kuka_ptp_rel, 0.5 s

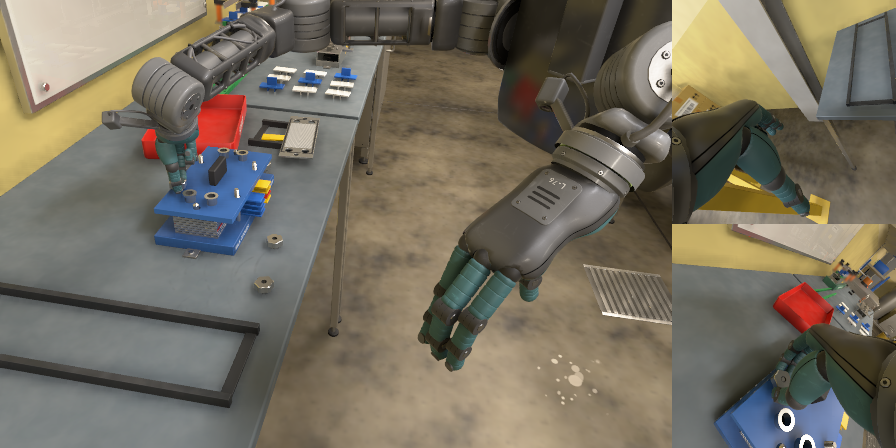R joints 87 39 -94 73 66 -114 139, 596 -356 87, -1 0 -100, -32 -95 0, 22, tips 15 29 124, 23 66 125, 6 66 125, -10 41 63. L joints 58 56 -39 126 57 -98 51, 496 235 229, 0 0 -100, -100 0 0, 96, tips 15 12 123, 21 -106 124, 4 -106 125, -12 -107 122. Torso joints 262. Base. Camera 792 433 533, -46 -69 -56, -85 53 5

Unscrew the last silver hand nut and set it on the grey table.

R: PTP_REL {A1 5.27, A2 15.34, A3 -6.74, A4 23.76, A5 -11.86, A6 24.01, A7 -34.70}
R: GRIP(7.0)
R: SET_index({index_x 0.7, index_y -1.4, index_z -0.6})
R: SET_ring({ring_x 0.0, ring_y 0.0, ring_z -3.5})
L: PTP_REL {A1 0.42, A2 -0.19, A3 0.10, A4 -0.18, A5 0.24, A6 -0.37, A7 -0.10}
SET_torso({t1 -3.0})
